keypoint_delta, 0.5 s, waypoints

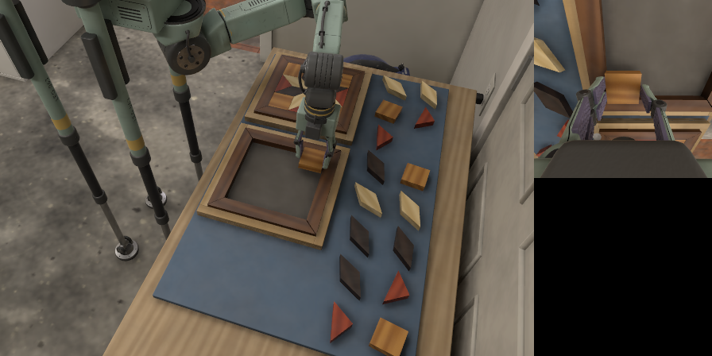R 107 811 695, 0 100 0, -95 0 31, 54. Base. Camera 878, 0 79 61, 100 0 0

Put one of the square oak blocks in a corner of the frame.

R502510502497499500505499498 B500500500
